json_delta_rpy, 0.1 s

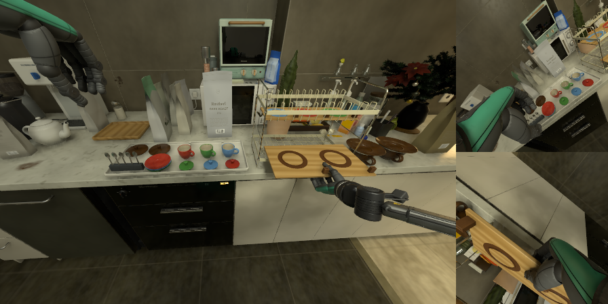R 568 -361 87, 99 -2 15, 15 -8 -99, 2, tips 15 36 124, 21 53 126, 4 53 125, -12 51 122, -28 49 109. L 421 249 398, 17 1 -99, -99 1 -17, 30, tips 15 -24 125, 21 -69 125, 4 -69 125, -12 -70 122, -27 -72 109. Base. Head 0 30. Camera 139 0 470, 81 0 -59, 0 -100 0

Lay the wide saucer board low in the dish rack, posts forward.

{"right": {"position": {"x": 15.0, "y": 0.3, "z": -3.1}, "rotation": {"roll": 0.0, "pitch": 0.2, "yaw": 0.0}, "grip": 0.00}, "left": {"grip": 0.32}}
